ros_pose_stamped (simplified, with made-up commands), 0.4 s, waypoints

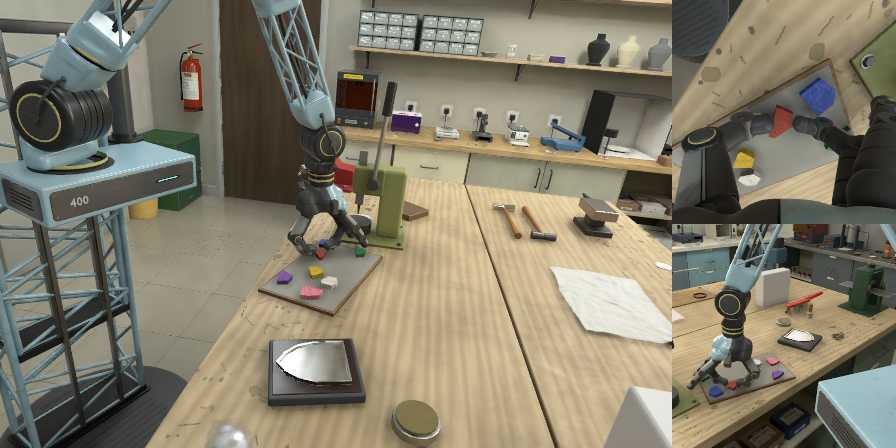R 477 343 21, 2 5 -100, 41 91 5, 22, tips 0 -24 158, 30 115 165, 0 21 160, -30 115 165. Camera 1003 -482 509, -47 79 -39, 84 53 7
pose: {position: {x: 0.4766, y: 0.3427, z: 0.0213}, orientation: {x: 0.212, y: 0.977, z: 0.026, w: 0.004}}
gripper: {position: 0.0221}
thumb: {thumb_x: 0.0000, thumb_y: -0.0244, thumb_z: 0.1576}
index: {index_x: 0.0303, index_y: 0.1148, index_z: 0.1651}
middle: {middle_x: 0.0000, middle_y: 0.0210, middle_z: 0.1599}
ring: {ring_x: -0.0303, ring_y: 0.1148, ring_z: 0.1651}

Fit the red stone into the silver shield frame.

pose: {position: {x: 0.4780, y: 0.3408, z: 0.0331}, orientation: {x: 0.205, y: 0.978, z: 0.026, w: 0.004}}
gripper: {position: 0.0071}
thumb: {thumb_x: 0.0000, thumb_y: -0.0230, thumb_z: 0.1569}
index: {index_x: 0.0303, index_y: 0.1101, index_z: 0.1678}
middle: {middle_x: 0.0000, middle_y: 0.0187, middle_z: 0.1585}
ring: {ring_x: -0.0303, ring_y: 0.1101, ring_z: 0.1679}
